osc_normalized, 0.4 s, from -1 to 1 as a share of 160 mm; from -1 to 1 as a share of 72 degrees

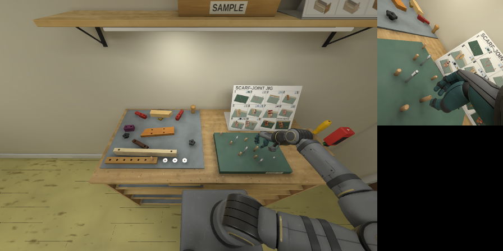R 393 -228 961, -4 -4 -100, 96 26 -5, 16, tips 13 25 105, 20 53 105, 5 54 105. Base. Head 0 49. Camera 17 158 1543, 66 0 -75, 0 -100 0

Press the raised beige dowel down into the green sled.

[0.045, -0.002, 0.018, -0.020, 0.129, -0.007, 0.60, 0.000, 0.000, 0.000, 0.000, 0.000, 0.000, 0.000, 0.000, 0.000, 0.000, 0.000, 0.000, 0.000, 0.000]
